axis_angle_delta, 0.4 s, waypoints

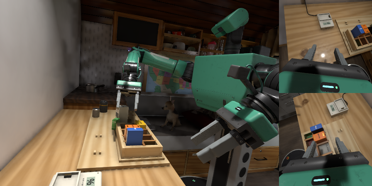R 606 -40 938, 25 60 -76, 92 -39 1, 65. L 573 326 948, 57 -41 -71, -58 -82 1, 60. Camera 833 534 1096, -43 -89 -15, -90 42 10

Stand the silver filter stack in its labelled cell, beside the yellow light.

right position: 2.1 -14.1 0.1; rotation: -0.02 0.03 -1.00 26.1; gripper: 7.1
left position: 0.0 0.0 0.0; rotation: 0.96 0.12 0.24 0.1
